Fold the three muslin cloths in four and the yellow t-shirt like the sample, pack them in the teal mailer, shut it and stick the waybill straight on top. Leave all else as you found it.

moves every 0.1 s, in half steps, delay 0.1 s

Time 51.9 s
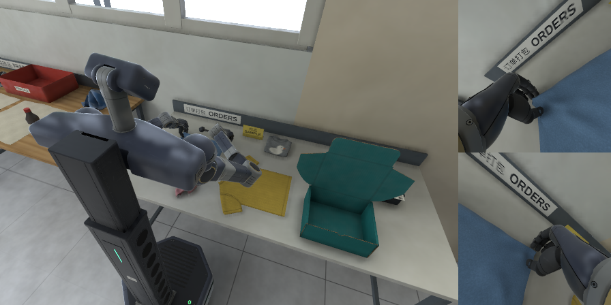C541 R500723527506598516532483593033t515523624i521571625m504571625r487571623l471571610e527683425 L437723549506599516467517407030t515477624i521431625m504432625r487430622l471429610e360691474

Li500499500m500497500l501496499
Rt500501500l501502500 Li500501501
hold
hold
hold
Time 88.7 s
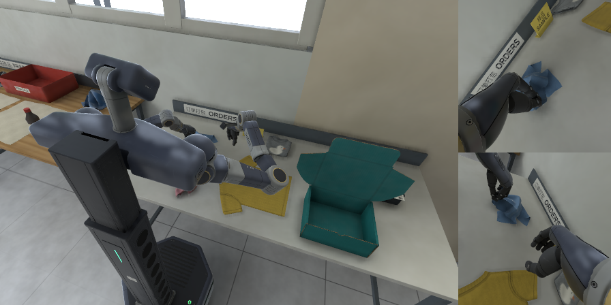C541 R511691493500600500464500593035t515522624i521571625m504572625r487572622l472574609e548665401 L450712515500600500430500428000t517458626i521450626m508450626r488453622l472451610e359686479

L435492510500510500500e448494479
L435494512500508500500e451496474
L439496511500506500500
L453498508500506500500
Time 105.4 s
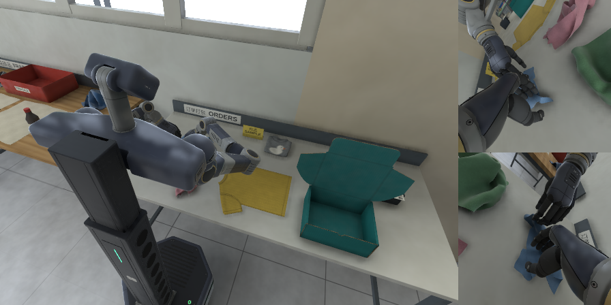C541 R456720509504600507415500553038t515521625i521573625m504573625r487574622l473576609e526675435 L424718518504599513406500533040t514481624i521426625m504426625r487425621l472423609e343683472

R500520498e498504498 L500524498
R500516498 L499518496
R502514498 L500516498
R502514498 L502514498
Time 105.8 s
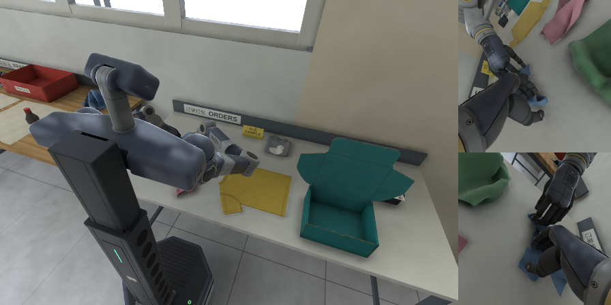C541 R456724509504600507415500553038t515521625i521573625m504573625r487574622l473576609e526676434 L424723518504599513406500533040t514481624i521426625m504426625r487425621l472423609e344685471

R502514498 L502512498
R500508498 L502508498
hold
Ri499500501
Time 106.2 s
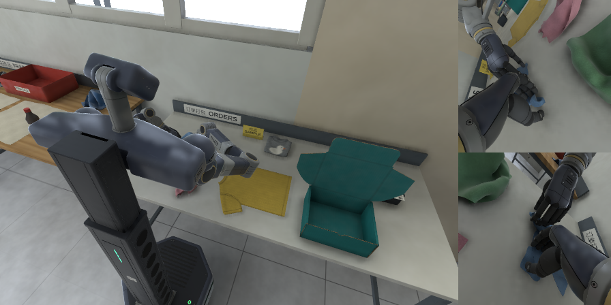C541 R456725509504600507415500553038t515520625i521572625m504573625r487574622l473576609e525677434 L424725517504599513406500533040t514481624i521426625m504426625r487425621l472423609e344686470

hold
Rt500505499i500498500m500496500r500495500l500495500 Lt501496500i500503500m500504500r500504500l500505500
Rt500506500i500495500m500495500l500494500 Lt501495500r500505500
Ri500495500r500494500 Li500504500m500505500l500505500
R502506498500500498500t500504500m500495500r500494500l500495500 Lt500496500i500503500m500505500r500505500l500505500
Rt500505500i500495500m500495500r500494500l500495500 Lt500496500i500503500m500505500r500505500l500505500
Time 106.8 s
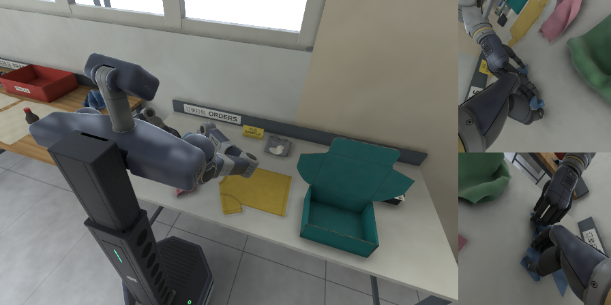C541 R456725510504600508415499553029t515525624i521569625m504569625r487569622l473570609e525677434 L424725518504599513406500533033t515477624i521429625m504429625r487430621l472428609e344686470

Rt500505500i500495500m500495500r500494500 Lt500496500i500503500m500505500r500505500l500505500
Rt500505500i500495500m500495500r500494500l500496500 Lt500496500i500503500m500505500r500505500l500505500
Rt500505500i500495500m500495500r500494500l500496500 Lt500496500i500503500m500505500r500505500l500505500
R503506495t501505500i500494500m500495500r500494500l500496500 Lt500496500i500503500m500505500r500505500l500505500
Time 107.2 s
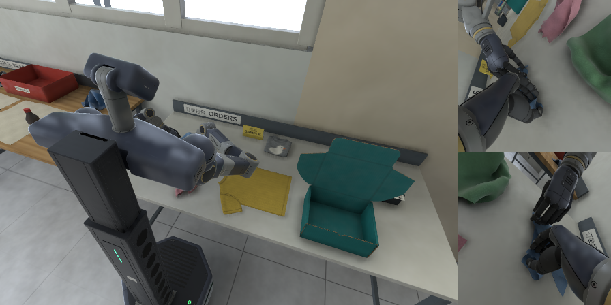C541 R455725510504600508415499553019t514530625i521564626m504563625r487560622l473565609e525677434 L424725517504599513406500533023t515472624i521433625m504436625r487436622l472435609e344686470

Rt501505500i500494500m500495500r500494500l500496500 Lt500496500i500503500m500505500r500505500l500505500
Rt501505500i500494500m500495500r500494500l500496500 Lt500496500i500503500m500505500r500505500l500505500
Rt500505500i501494500m500495500r500494500l500496500 Lt500496500i500503500m500505500r500505500l501505500
Rt500506500i501494500m500494500r500494499l500496500 Lt500496500i500503501m500505500r500505500l501505500
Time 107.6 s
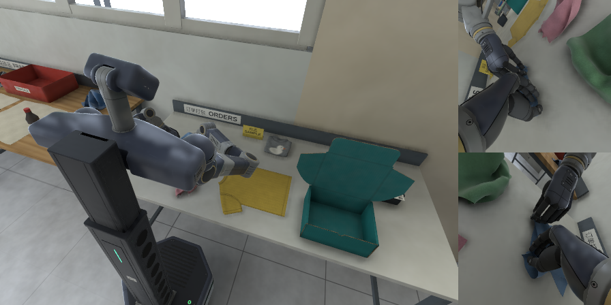C541 R456725510504600508415499553008t515535625i520558626m504557626r487553622l472559609e525677434 L424725518504599513406500533014t515468624i521437625m504441626r487442622l472441609e344686470

Rt500506499i500493499m500494499r500494499l500496500 Lt500495500i500503501m500506500r500505500l500505500
Rt500508499i500498499m500494499l500496500 Lt499495500i500504500m500506499r500505500l500505500
Rt500505499m501493499l500495500 Lt499495500i500507500m500507499r500505500l500505500
Rt500504499i500499499m501493499l500495500 Lt500495500i500506500m500507499r500506500l500505500
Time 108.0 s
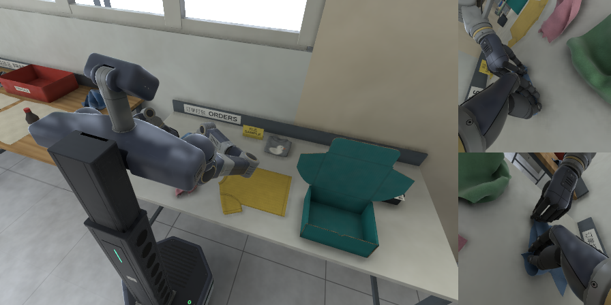C541 R455725510504600508415499553003t515536625i521555626m503554626r487548621l472555609e525677434 L424725517504599513406500533005t515463624i521440626m504446626r487447622l472446609e344686470

Rt501515495i499491497m501495497l500495500 Lt500495500i500506500
Rt503527489i499485495m501493495 Lt500494500i500507499m501505499
Rt504535483i498481492m501491494 Lt500495500i500507499
Lt500495500
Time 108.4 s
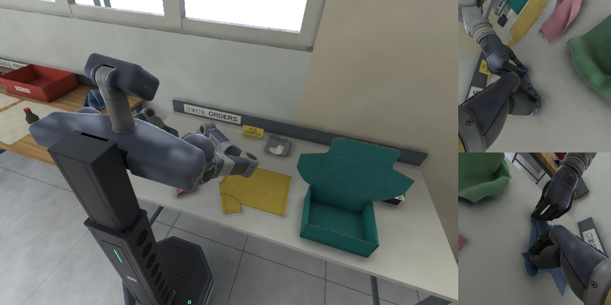C541 R456725509504600508415499553000t516539625i522552625m504553626r487547621l472549609e525677434 L424725517505599513406500533000t515458625i521447626m504450626r487453622l472451609e344686470

Lt501492497i499505498m500504498
Ri494485493 Lt502479492i498513495m501507497
Rt506524487i494488494 Lt504467485i498518492m501510495
Rt504519490 Lt504466484i498521491m501509495
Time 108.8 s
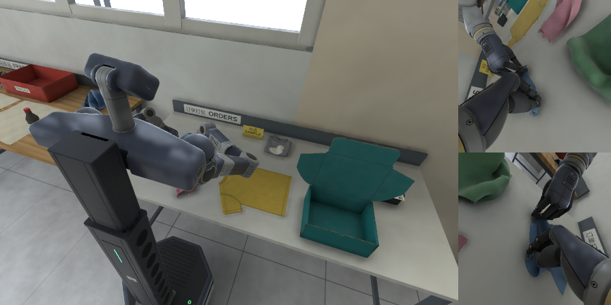C541 R456726509505600508415500553000t515552620i525546623m504551625r487547621l472549609e525677434 L424725518504599513406500533000t515456625i521448626m504453626r487453622l472451609e344686470

Rt503513493
Rt505512493i500492496
hold
Ri501493497
hold
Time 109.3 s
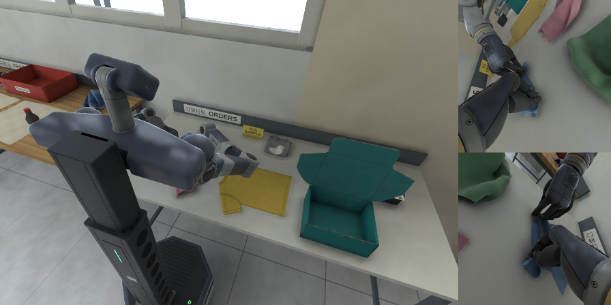C541 R456726509505600508415500553000t513556618i519543621m503549624r487547621l472549609e525677433 L424725518504599513406500533000t513451624i522449626m503455625r487453622l472451609e344686470

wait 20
R504494499500502500500 L500490498500498500500
R504484499500504500500 L502482498500496500500
R505470497498508500500 L504472499498492500500e494486510
R507460494498510500500 L504462499498486500500
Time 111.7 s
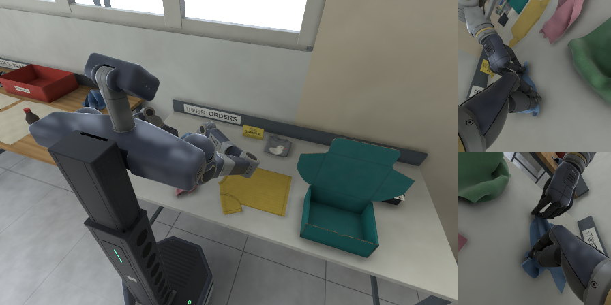C541 R456724509505600507417500555000t513556618i519543621m503549624r487547621l472549609e526676434 L424722518504599513405500531000t513451624i522449626m503455625r487453622l472451609e343684471

R509452496500510502500 L505454497496484501500
R511448495500510502500e515476503 L507450496496482501500
R515448495498512500500r500502500l500501500 L508450498496480501500
R517448494498514500500t504506498i501498498m501496498r500504500l500504500 L508452500496478501500t502506501i499501500m501495501r500496500l500496500
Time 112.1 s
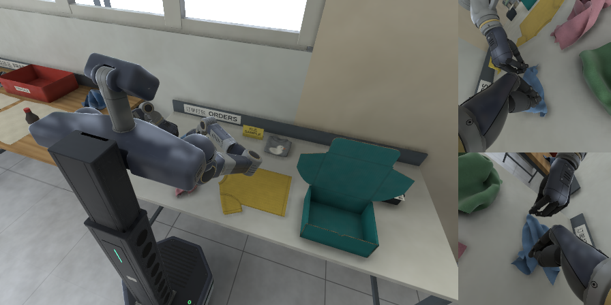C541 R458715509504600507421499561000t513556618i519543621m503549624r487547621l472549609e529673434 L425714517502599511402500520000t513451624i522449626m503455625r487453622l472451609e342682472

R517450494498516502500t503498503i502502500m500498500 L508454500496478499500t501506500i500501500
R519452492498518502500t501490506i503506502m500501501 L508452500498478498500t500506500i500501500
R523452493498518502500t500487506i502506503m500501501 L510452500496476501500i500502499m500496501
R525452492498516502500t499487505i502505503 L510452500496476501500t499502499i500503499m499496501e500474518
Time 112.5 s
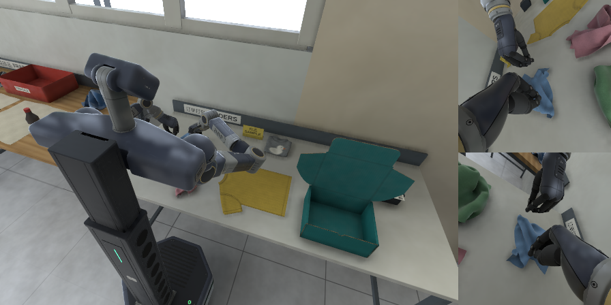C541 R462704508504600505429499570000t513557619i521546622m503550625r487550621l472553609e532669433 L427703518501600508400501503000t515454623i522447627m504453624r487450622l472448609e342679475

R529452492498516502500t499488504 L511456502496478499500t499501499e500474518
R529454492497518503500i502503502m500500501 L513456501496476499500t500499499i500504499
R531454491497518503500t498488503e517474494 L513456501496476499500
R533454491498516502500i502503502 L513456501498478498500i499503499
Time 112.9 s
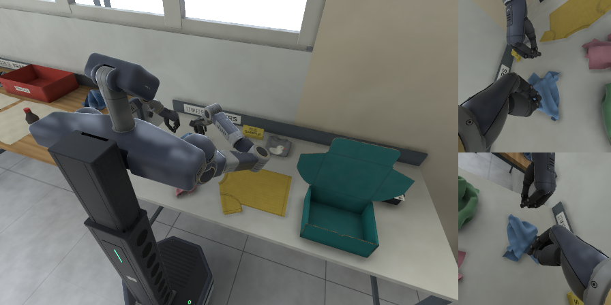C541 R468694506502600503438499579000t514556619i523547623m503550625r487551621l472553609e535665431 L429693518500600505401501485000t514456623i523448626m503451625r487449622l472447609e342674479

R535456490498516500500t497489503i502503502 L513456503498478500500
R537458490498518500500 L513458503496476501500m500501500
R535462490498516502500t496490503i502503501 L513464503496478499500
R531470491498512502500t496490503i502503501 L511468502498482498500
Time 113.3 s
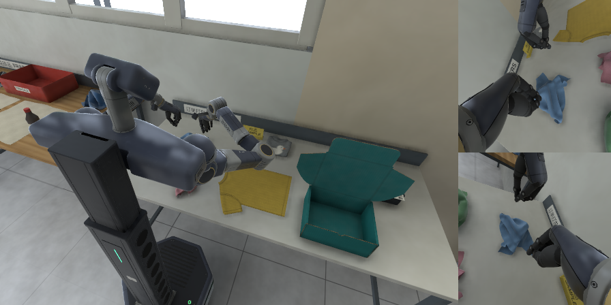C541 R477683504501600501451500587000t514554619i524548625m503548625r487551621l472553609e540659428 L432683519500600501406500466000t514456623i522448626m503450625r487449622l472447609e345667484

R523476493498510500500 L508476500498486500500t500498499
R517484494500508500500t496491503 L506482501498490500500
R507492496
R502496498i501502500 Lm501500500
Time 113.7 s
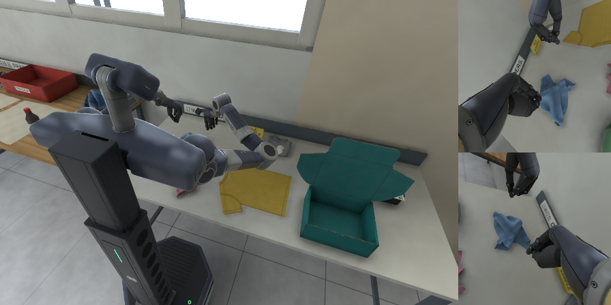C541 R481679503500600500456500590000t514553618i526548625m503548625r487551621l472553609e541658426 L434679520500600500410500457000t514456623i522448626m503451625r487449622l472447609e346665486

Rt495492502
hold
hold
Rt495492503i501502501
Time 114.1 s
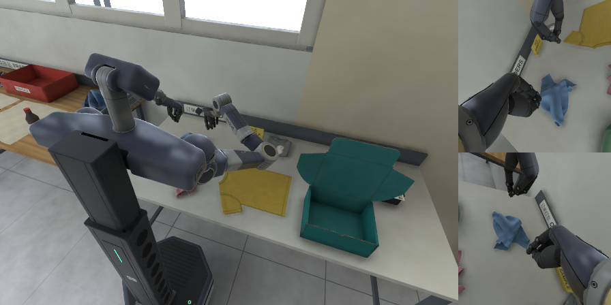C541 R481679503500600500457500590000t514553618i526549625m503547625r487551621l472553609e541658426 L434678520500600500410500457000t514456623i522448626m504450625r487449622l472447609e346665486

hold
R502500498
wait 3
R493502497500498500500t495490503i501503501m499506502r500503501l500502501 L498504498500498500500t500501500i501499500m500498500r500497500l500497501
R487506499500494500500t495479504i502511503m498515503r500512502l498510502 L496508499500496500500t500514502i501487502m499487502r500488501l498489502
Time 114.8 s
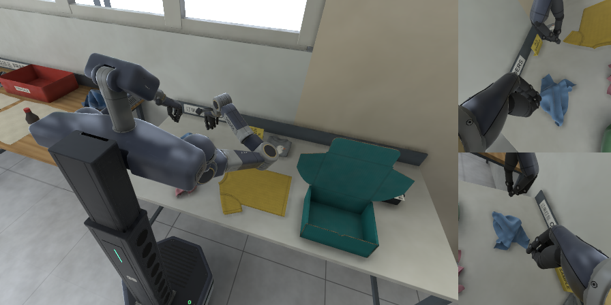C541 R482679503500600500457500590000t514552618i526550625m503547625r487551621l472553609e541658426 L434678520500600500410500457000t514456623i522448626m504450625r487449622l472447609e346665486

R480512500502490498500t495470504i501524503m497527504r499523501l500520501 L492514502500492500500t500528502i502474502m499476502r500478501l499475501
R475518499502488498500t495467503i500523502m499529503r500519500l501524499e494504510 L491520504500490500500t500531501i501475501m500471500r500476500l501474499e490508490
R471522500502484498500t500479501i497518499m500516499r501511499e492506510 L489526505500488500500i499483499r501484499
R469526501503482497500i497509498m502508498r501508499e488512511 L488528503500486500500i498490498r500490499l502490498
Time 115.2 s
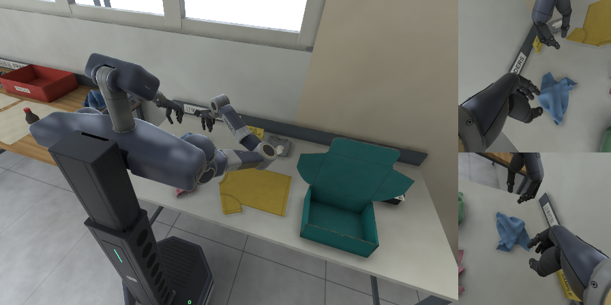C541 R477682504501600501449500586036t509522622i527572628m501574629r487571622l472574610e540659428 L433682521500600500413500451043t514483625i524424628m503425626r487426622l471422610e344667484

R467528501504482499500t503496501i497505499m502502498e488516509 L488530503502486500500i498495498r500493499
R469528501504482499500i498501499m502501499 L489530505502486500500
R471528500503482497500t502500501i498500499m501500499 L489530505500486500500t501500500i499499499
R473528500503482497500t502501501i498499499 L490530502500486500500t501499501i499500500
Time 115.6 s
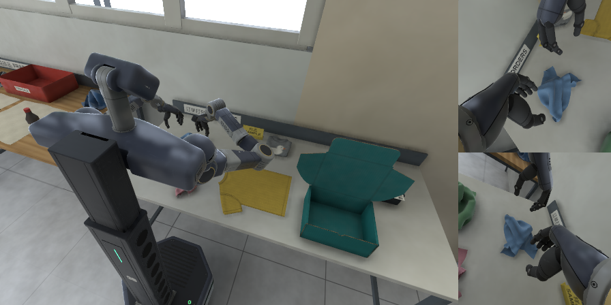C541 R470688504503600504438499578048t512515623i524578627m503578626r487578622l472580609e537663430 L430689522500600500419500442056t514489624i522418626m504418626r487418621l473416609e343671480

R475530499502482498500 L492530502500486500500
R478530501502482498500 L492532502500486500500
R480530500503482497500t501500500i499500500 L492532502500486502500
R481530498503484497500 L492530502500486502500
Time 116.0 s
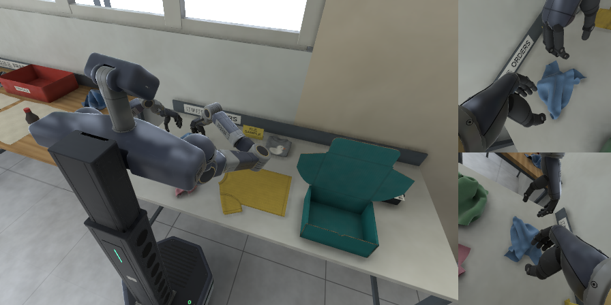C541 R465695505504600506428499569047t513516624i522577626m503578626r487578622l472580609e534666432 L428697523500600500425500433055t515489625i521418626m504418626r487417621l473416609e342676477

R483532498503484497500t501500500 L494530501500486500500
R485532499504482499500t501500500 L494530499500488500500
R487532499504482499500 L496530499500488500500e499514488
R487532499503482497500 L496532501500486500500e499514488
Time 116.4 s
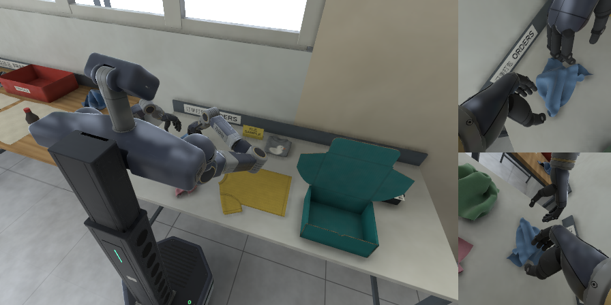C541 R462702505505600508420499560047t514516624i521577626m503578626r487578622l472580609e533669432 L427703524500600500432500427055t515488625i521418626m504418626r487417621l473416609e342679474

R489534498503482497500 L496532501502486500500
R493534497502482498500 L498530498502486500500
R496534499502482498500e494508501 L500530498500488500500
R498534498503484497500e494508501 L502532498500490500500
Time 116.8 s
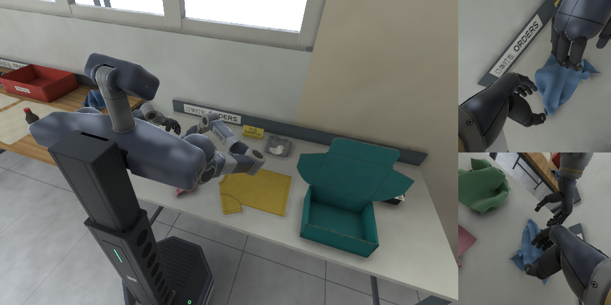C541 R460710506506599511412500547047t515516624i521577626m503578626r487578622l472580609e530672432 L426711524500600500441500420055t515488625i521418626m504418626r487417621l473416609e343684470

R500534498502490500500e493514497 L500532498
R500536498e494516493 L500530498
R500534498 L500528498
R502528498 L500524498
